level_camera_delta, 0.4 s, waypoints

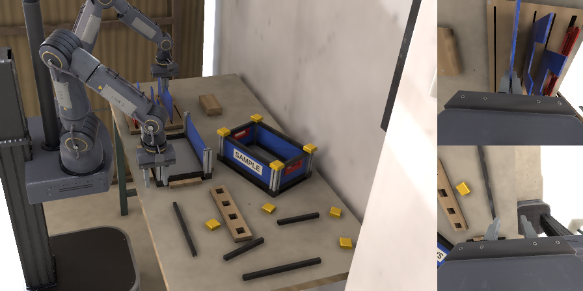R -151 939 1231, -1 100 0, -95 0 -32, 45. L -192 991 1963, 0 100 0, -95 0 -32, 3. Base. Camera 1086, 2 54 84, 100 -4 0

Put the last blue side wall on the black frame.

R500500500 L498413464500500500497 B500500500
